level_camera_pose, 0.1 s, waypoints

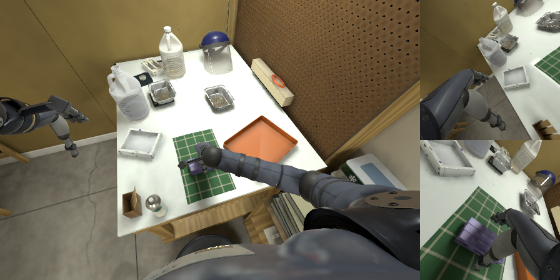R -38 682 367, 0 100 0, -32 0 95, 96, tips 15 -12 123, 21 105 124, 4 106 125, -13 107 122, -28 103 103. L -359 372 278, 0 100 0, 23 0 -97, 96, tips 15 12 123, 21 -106 124, 4 -106 125, -12 -107 122, -28 -104 102. Base. Head -15 55. Camera 1602, 0 82 57, 100 0 0
R490670342500600500468500595096t500500500i500500500m500500500r500500500l500500500 L410593320500600500523500403096t500500500i500500500m500500500r500500500l500500500 B500500500 E500500

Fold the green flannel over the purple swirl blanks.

R491666342t500502501m500498500r500498500l500501499 L419596318500600500526500403094t500491502i500504501m500503500r500502500l500501501 B499500500 E498500
